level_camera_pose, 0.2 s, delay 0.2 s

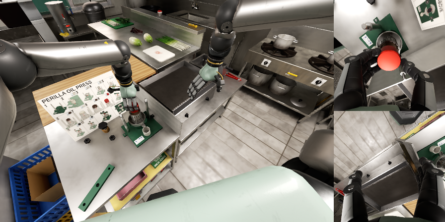R 184 395 439, 0 100 0, -97 0 -24, 126, tips 0 -75 145, 23 74 147, 0 74 147, -23 74 147. L -191 507 459, -1 100 0, -9 0 100, 51, tips 0 34 145, 23 -27 146, 0 -35 147, -23 -27 146. Base. Camera 727, 0 78 63, 100 0 0
R546599360500600500403500476126t500500500i500500500m500500500r500500500 L452627365499600500491500600051t500500500i500500500m500500500r500500500 B500500500

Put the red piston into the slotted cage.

L453632365497600501491499600036t500487497i500504499m500514498r500503500
